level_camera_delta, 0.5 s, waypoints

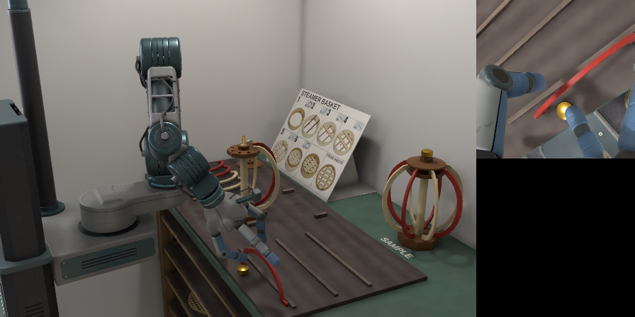R 20 660 1190, 51 84 17, -73 53 -44, 40, tips 0 -29 158, 124 0 138, 0 30 158, -124 0 138. Base. Camera 753, -1 35 94, 100 2 0

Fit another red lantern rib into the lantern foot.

R484514544457510544499t500500500i500500500m500500500r500500500 B500500500
